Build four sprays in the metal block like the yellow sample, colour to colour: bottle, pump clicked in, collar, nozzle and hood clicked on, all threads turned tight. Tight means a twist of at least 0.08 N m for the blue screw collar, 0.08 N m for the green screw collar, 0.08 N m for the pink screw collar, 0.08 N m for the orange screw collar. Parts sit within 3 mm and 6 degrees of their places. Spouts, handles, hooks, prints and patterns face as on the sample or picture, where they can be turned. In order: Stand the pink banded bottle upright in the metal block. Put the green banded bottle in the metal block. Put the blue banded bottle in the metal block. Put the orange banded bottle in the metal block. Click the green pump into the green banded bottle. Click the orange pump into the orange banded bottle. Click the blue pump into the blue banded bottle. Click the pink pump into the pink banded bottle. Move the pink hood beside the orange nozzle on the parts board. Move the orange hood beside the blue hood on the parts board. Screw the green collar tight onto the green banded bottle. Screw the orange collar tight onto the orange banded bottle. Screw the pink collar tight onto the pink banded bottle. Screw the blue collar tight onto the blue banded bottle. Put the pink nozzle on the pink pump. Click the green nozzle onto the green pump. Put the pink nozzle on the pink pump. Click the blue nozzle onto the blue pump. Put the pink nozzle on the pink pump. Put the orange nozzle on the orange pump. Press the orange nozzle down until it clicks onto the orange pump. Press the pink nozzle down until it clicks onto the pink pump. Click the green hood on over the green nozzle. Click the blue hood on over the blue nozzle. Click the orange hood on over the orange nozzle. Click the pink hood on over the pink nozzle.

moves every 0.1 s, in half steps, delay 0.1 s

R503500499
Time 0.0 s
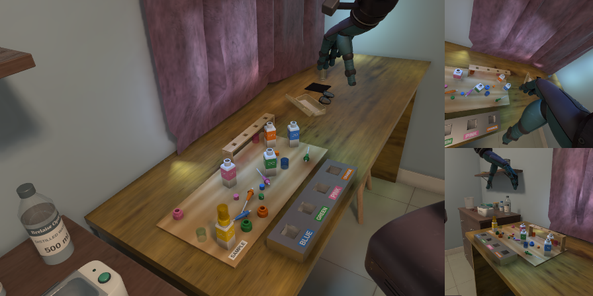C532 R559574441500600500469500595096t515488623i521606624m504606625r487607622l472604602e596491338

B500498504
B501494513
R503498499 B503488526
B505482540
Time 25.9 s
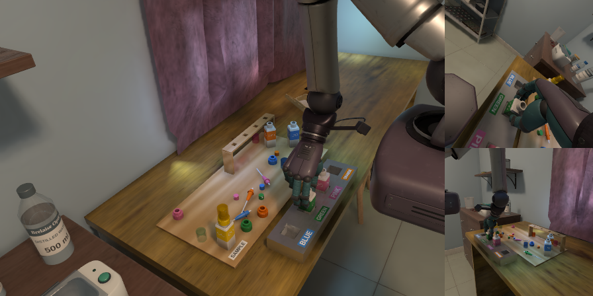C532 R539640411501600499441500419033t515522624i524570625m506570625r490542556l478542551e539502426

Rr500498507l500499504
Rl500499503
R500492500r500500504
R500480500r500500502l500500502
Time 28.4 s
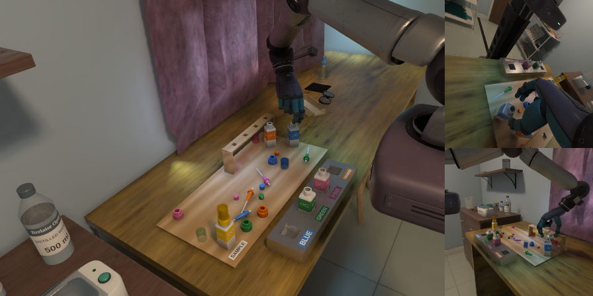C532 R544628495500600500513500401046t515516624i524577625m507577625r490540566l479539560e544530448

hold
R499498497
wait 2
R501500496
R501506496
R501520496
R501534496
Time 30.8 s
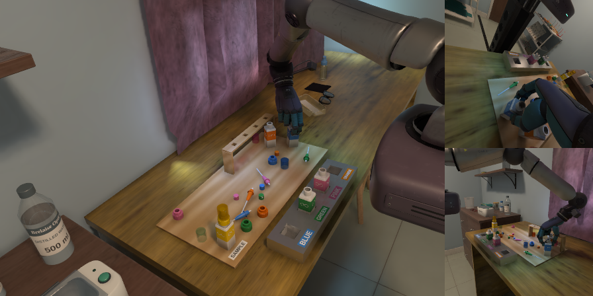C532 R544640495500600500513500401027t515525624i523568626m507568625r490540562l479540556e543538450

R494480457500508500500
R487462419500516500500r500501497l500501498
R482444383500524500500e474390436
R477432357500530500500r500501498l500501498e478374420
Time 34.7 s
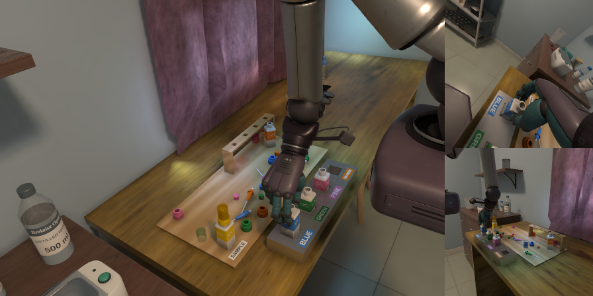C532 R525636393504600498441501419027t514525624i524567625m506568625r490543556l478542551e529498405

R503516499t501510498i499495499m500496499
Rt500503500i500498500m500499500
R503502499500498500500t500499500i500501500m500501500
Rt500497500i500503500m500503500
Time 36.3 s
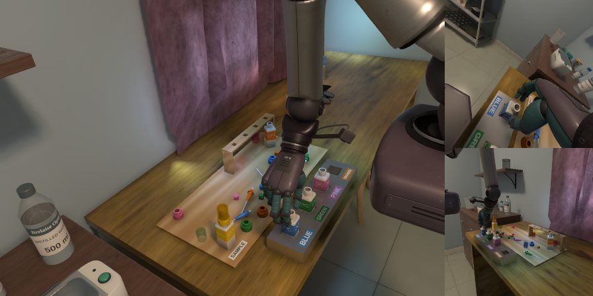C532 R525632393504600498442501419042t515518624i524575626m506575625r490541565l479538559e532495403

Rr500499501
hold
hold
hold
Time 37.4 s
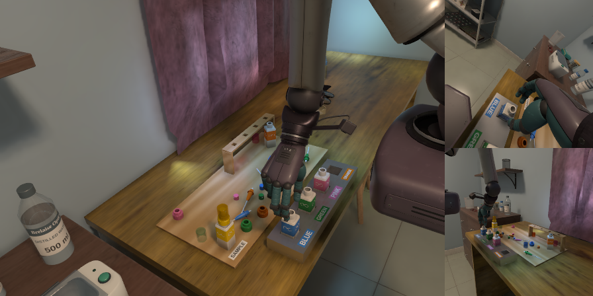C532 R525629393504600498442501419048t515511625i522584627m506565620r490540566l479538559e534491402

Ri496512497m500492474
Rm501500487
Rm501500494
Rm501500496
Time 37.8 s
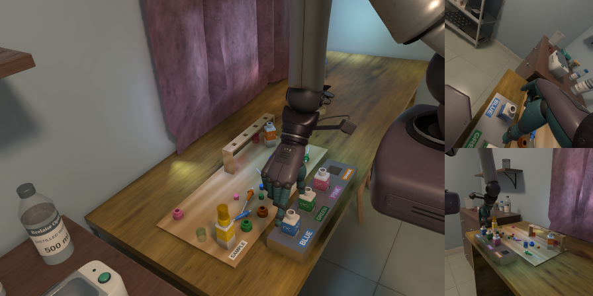C532 R525629393504600498442501419071t515488623i516606624m505543578r490540566l479538559e534491402

R502498505t500516502i499488502
R503498514
R503496542t500515501i499487501
R503494581501502503500t500509500i500489500
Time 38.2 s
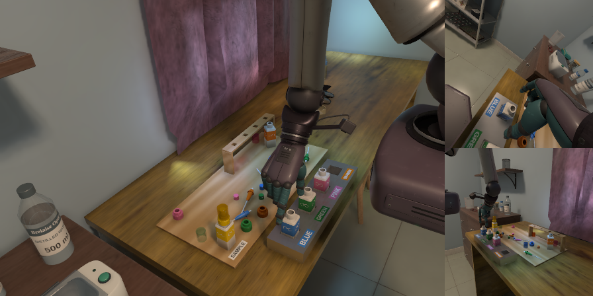C532 R525629393504600498442501419056t515499625i515596626m506543575r490540566l479538559e534491402

R502492619501504503500t500509500i500490500
R503490645t500512500i500489500
R504490659502504501500t500510500i500489500
R504490665502504501500t500509500i500489500
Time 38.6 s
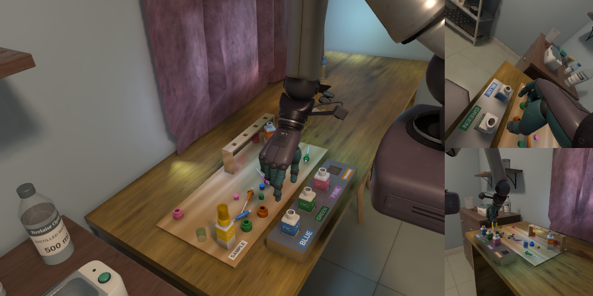C532 R525628411503600498440500420037t515511625i515584626m506543575r490540566l479538559e536493408

R504490665502504501500t500508500i500495500
R504490665502504501500t500502500i500494500
R504490665502504501500t500503500
R502490664501506503500t500503499i500494499m500500499l500501500
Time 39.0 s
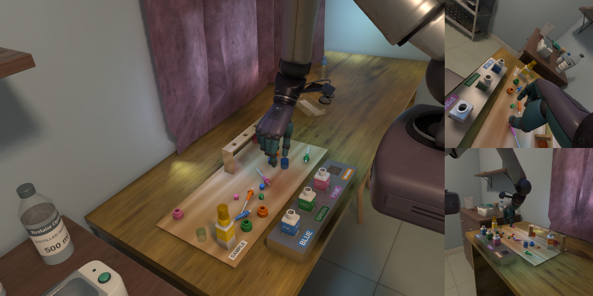C532 R525626439502600499439500421023t515521625i515574626m506543575r490540566l479538559e536499419

R501490666t500501499i500498499m500501500
R502490664503504503500t500501500
R502490664504504501500i500501500
R501490660504504501500
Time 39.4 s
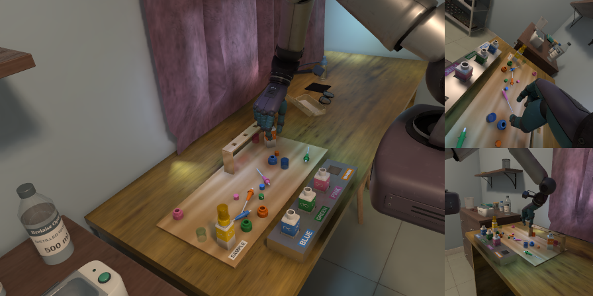C532 R525624467501600499436500423020t515522624i515570625m507544574r490540566l479539559e538509432

R502490641502504501500
R501492610501504503500
R502494572
R500496537
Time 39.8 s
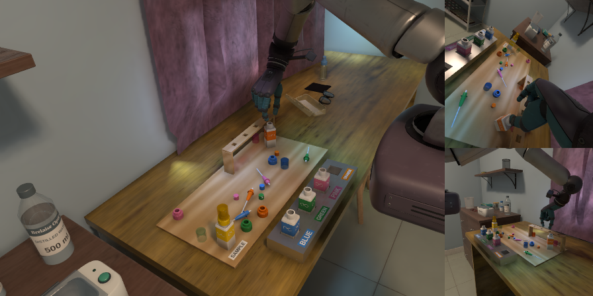C532 R526623492501600499435500424020t515523625i515571625m507544574r490540566l479539559e543521444

hold
R499498502
hold
hold
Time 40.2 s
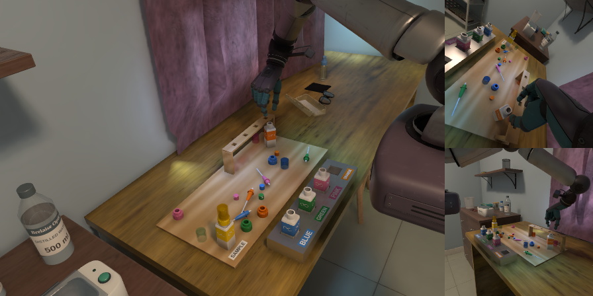C532 R526623497500600500434500425020t515523625i515571625m507544574r490540566l479539559e545524447

hold
hold
hold
R500498496
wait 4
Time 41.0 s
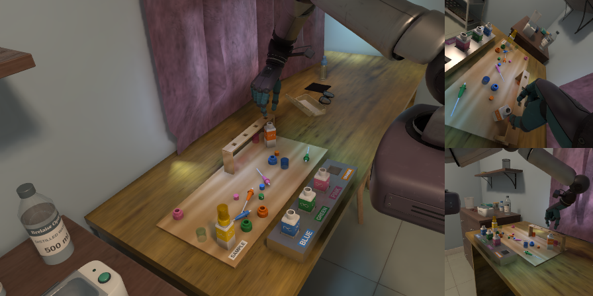C532 R526623497500600500434500425020t515523625i515571625m507544574r490540566l479539559e544524447

R501502496
R501506496500498500500
R501520496
R501532496
R501546496
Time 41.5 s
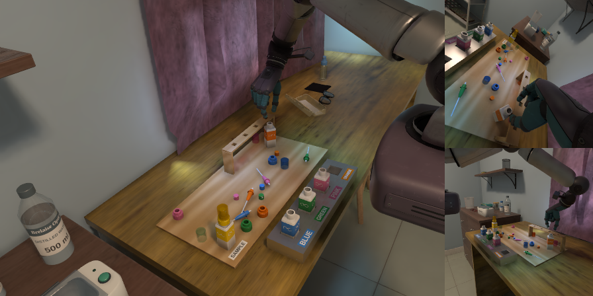C532 R526625497500600500435500424020t515523625i515571625m507544574r490540566l479539559e544525447

R501550496t500507499i500497500
R501544498
R501532498t500506500i500496501
R501518498t500504500i500496500
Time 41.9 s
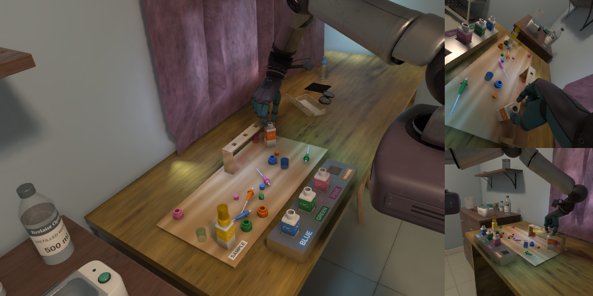C532 R526633497500600500435500424013t515528624i515569625m507544574r490540566l479539559e544530449

R501508498t500503500i500496500
Rt500504500i500494500
Rt500504500
Rt500504500i500495500
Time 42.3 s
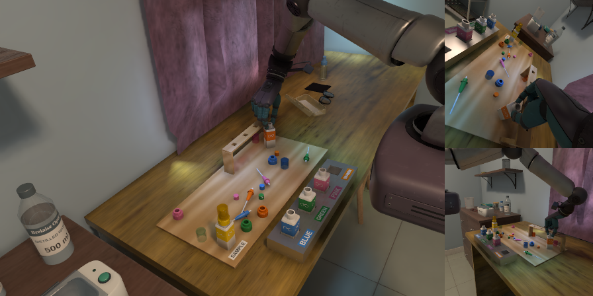C532 R525634497500600500435500424007t515532624i515564626m507544574r490540566l479539559e544532449

Rt500502499i500497499
Rt500506498i501493498m500499498r500500498l500500499
Rt501508497i502491497m500500497r500500497l500500497
Rl501500497
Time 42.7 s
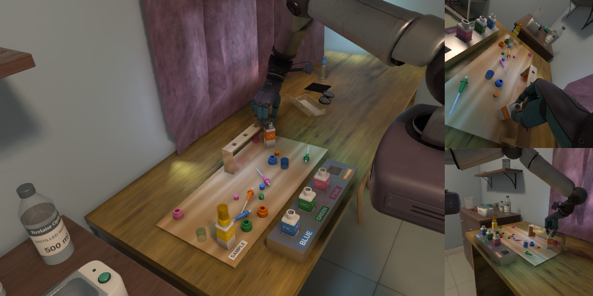C532 R525634497500600500435500424006t515532624i515562626m507544574r490540565l479539559e544532449

Rt500509498i501491498m500500497r500500497
R507494494m500500497r500500497l501501498
R515486489m500500497l500500498
R522480483m500500497r500500497l500500498
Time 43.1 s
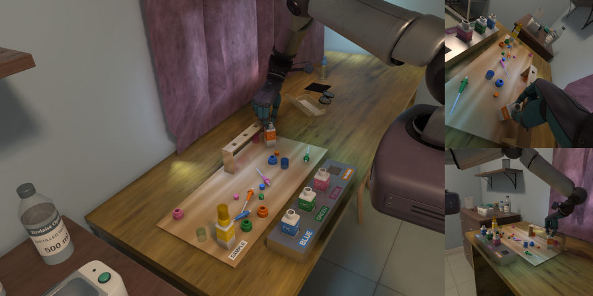C532 R526634496500600500435500424005t515533624i515562626m507544570r490540562l479540555e544531449

R523478479500498500500t501509497m500500497r500501497l500500498
R533474466e504456484
R549466442501496498500m500500497r500501497l500501498e504434474
R569454413501496498500
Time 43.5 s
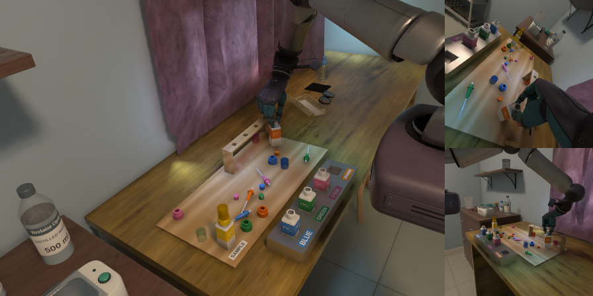C532 R530630492500600500435500424005t515533624i515562626m507544567r490541559l479540553e544526447

R587444390500494500500t501508498m500500497r500501498l500501498
R599448376500494500500
R602462368500494500500
R604486369498494499500i502491497m500501499r500502499l500501500
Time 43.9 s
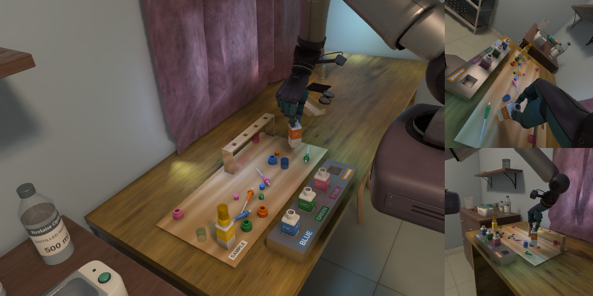C532 R545622474500600501438501422005t515533624i515562626m507544564r490541556l478541551e545510439

R601508370498492499500
R591522385
R570522410
R547516441498496499500
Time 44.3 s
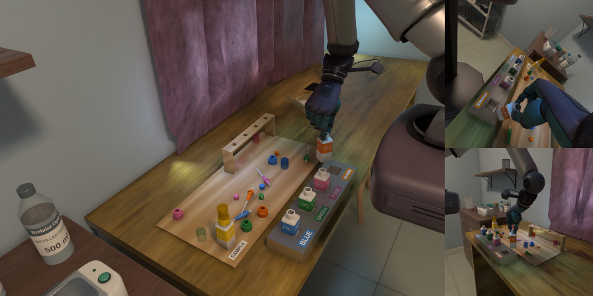C532 R561623453500600501441501419006t515532624i516561626m507545563r490543556l478542551e548500434

R525508469
R511504487
hold
hold
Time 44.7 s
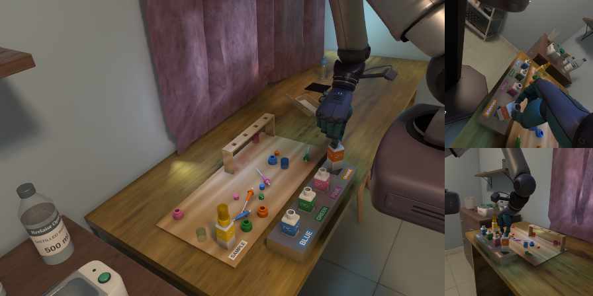C532 R565625447500600500442500419006t515532624i516561626m507545563r490543556l478542551e549500434

hold
R501498498500506500500
R501498498500512500500
R503498499500530500500
R502500501500546500500
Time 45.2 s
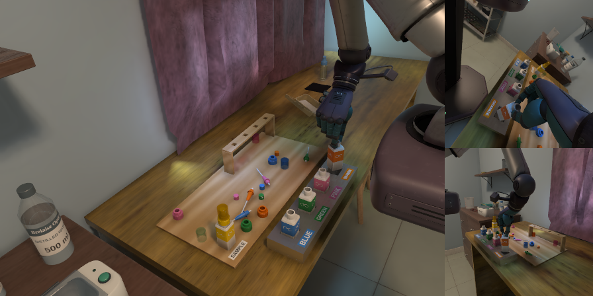C532 R565625447500600500440500420006t515532624i516561626m507545563r490543556l478542551e550500434

R502500501499560502500
R502500501499568502500
R502498501499574502500
R503498499499576502500
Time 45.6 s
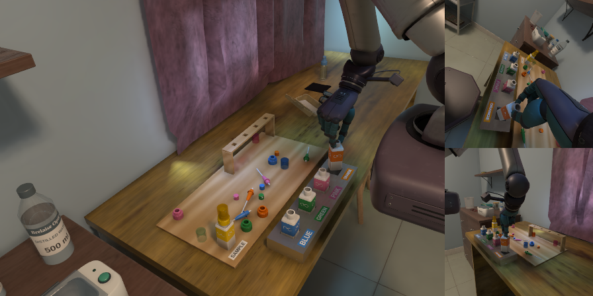C532 R565625447500600499418500443006t515532624i516561626m507545563r490543556l478542551e553499436

R501498498499572502500
R503502499499564502500
R503506499499546502500
R503514499502530501500t502509498
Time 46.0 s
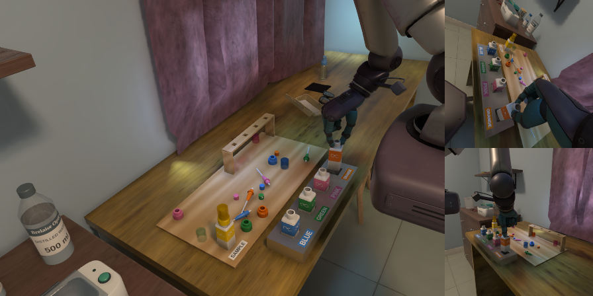C532 R565625448499600499402499482006t515532624i516561626m507545563r490543556l478542551e558496436

R501524498
R501532498
R501536498
R501534498
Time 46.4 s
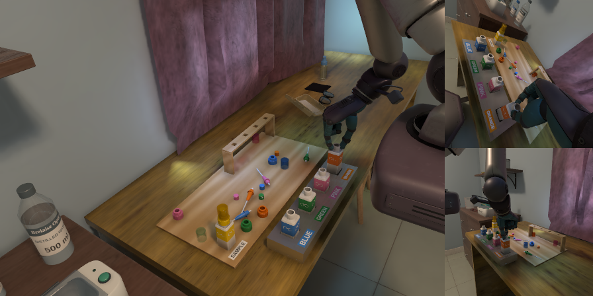C532 R565629447498600499400498495006t516533624i516561626m507545563r490543556l478542551e559499439

R503526499
R503516499t500506498i500494498
Rt500502499i500498499
R501502498t500499500i500501500
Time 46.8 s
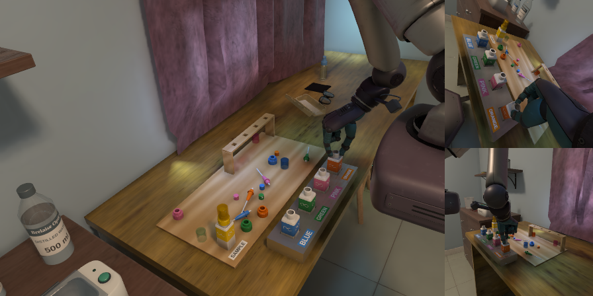C532 R565634448498600500400498495006t516533624i516561626m507545563r490543556l478542551e558503443

Rt500497500i500503500
Rt500495500i500505500
Rt500492500i500508500m500498503r500498504l501498502
Rt499494500i499506500m500499506r500499504l500499503
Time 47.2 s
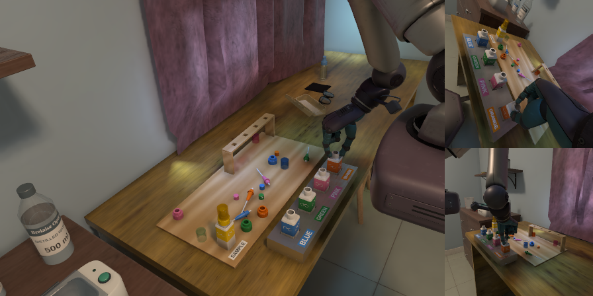C532 R565634448498600500400498495010t516530624i516564626m507545563r490543556l478542551e558504443

Rt499497500i499503500r500498507l500499504
Rm499500506r500500504l500499503
R501490498i500499500m499500506r499500504l501498504
R500476500m500500502r500500502
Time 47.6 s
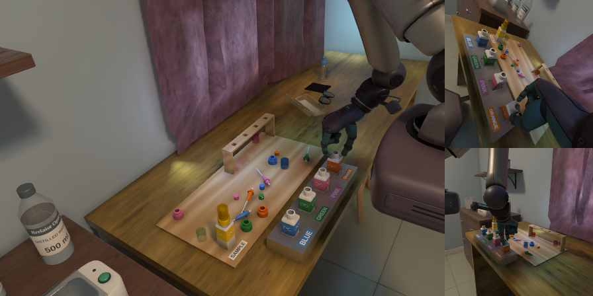C532 R565634448498600500400498495018t515524624i515570626m507544569r490541562l478540555e558504443

R492464510508506501500m500500502r500500502l501499503
R476462527523514501500m500500502r500500502
R461482545538524498500r500500502e507462466
R450518556547532495500r500499501e496494490
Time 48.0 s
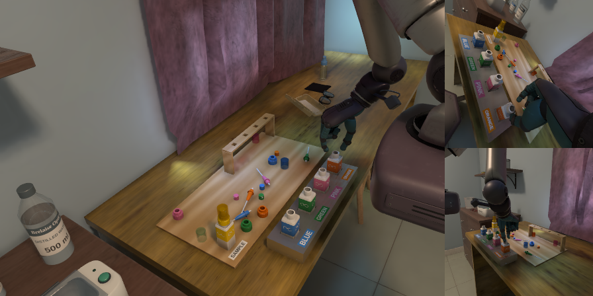C532 R564629450498600505400498498017t515524624i515570626m506543573r490541565l479539559e559499439

R446548560552536493500
R446568560551536490500t500501500i500498500
R452576556547534489500t500506499i500494499m500500499r500500499l500501500
R463572545540528490500t500501500i500498500m500500501r500500501
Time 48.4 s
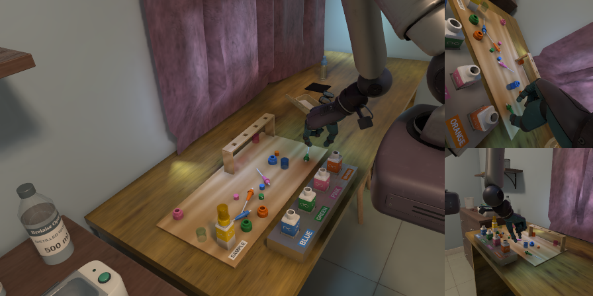C532 R555635461505595532401500517017t515524624i515569626m506543574r490540566l479539559e554501438

R478550528526518493500t500505499i500495499m500500499r500500499
Rt500499500i500499500m500500501r500500501l500500501
Rt500504499i500495499m500500499r500500499l500500499
Rt500499500i500501500m500500501r500500501l500500501
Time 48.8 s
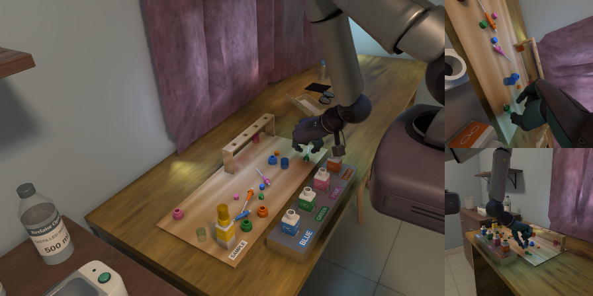C532 R550644468515587546404500530011t515528624i515565625m506543574r490540565l479539559e542514439

Rt500503499i500496499m500500499r500500499l500500499
Rt500499501i500502501m500500501r500500501l500500501
Rt500501500i500498500m500501500r499500500
Rt500505499i501495499m500500498r500500498l500500498
R500502500503500499500t500499500i500501500m500500501r500500501l501500500
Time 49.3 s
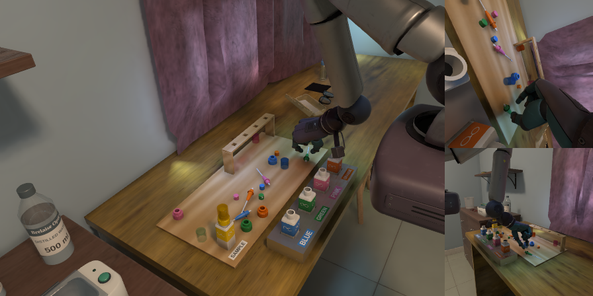C532 R550644468515587547405500530009t515529624i515564625m506544574r490540566l478539560e541515439

R500506500t500498501m500500501r500500501
R500516500l500500501
R501528498
R503536499
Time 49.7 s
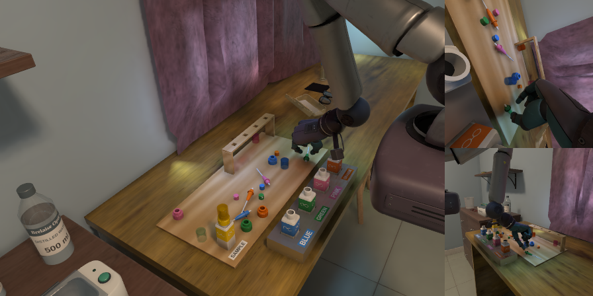C532 R550646468515587548405500530011t515528624i516565625m506544574r490540566l479539559e540516439

R503538499
R502530501
R501520498t500505500i500498500
R501510498502502501500t500506500i500496500
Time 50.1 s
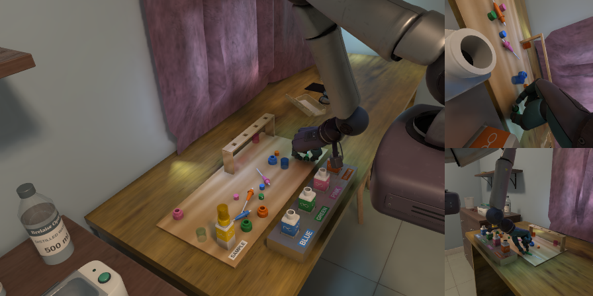C532 R550652468515587548405500530011t515528625i516565625m506544575r490540566l478539559e539523442

Rt500506500
Rt500505500i500496500
Rt500506500i500496500
Ri500496500
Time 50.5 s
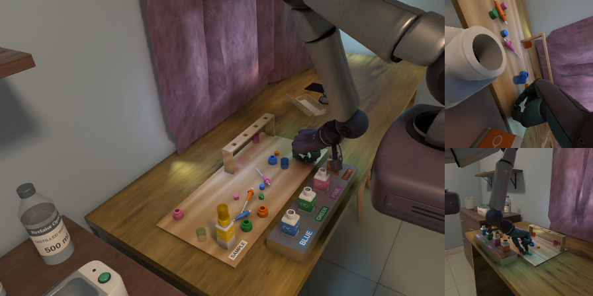C532 R550653468516586548405500531003t515534625i516561625m506544575r490540566l478539559e538525442

Rt500506499i500495500
Rt501503499i501497499
Rt501507497i501494497m500500498r500500498l501500499
Rt501508497i501493497m500500497r500500497l501500497
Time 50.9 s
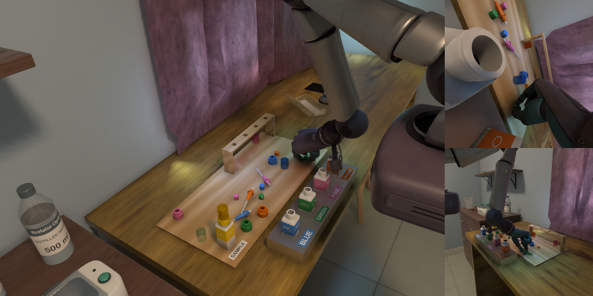C532 R550652468515586548405500531000t515536625i516559626m506544575r490540566l478539559e538525442

Rt501506498i501494498
R501498498498498499500i501495499m500500497r500500497
R500492494495494502500m500500497r500500497l500501498
R498480482486486503500t500505499m500500497
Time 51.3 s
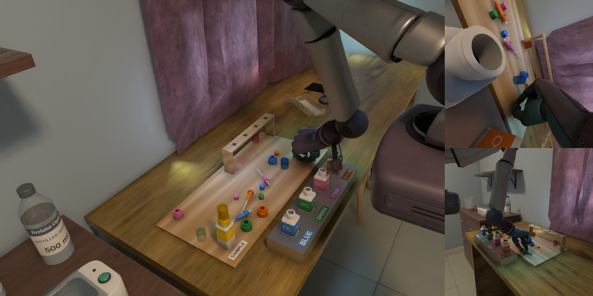C532 R550652468515586548405500530000t515537624i516559625m507544571r490540563l479539556e538525442

R495458464471468508500r500501498
R494438446457454506500
R493426437448444505500e565396478
R492422432444440499500e521416452
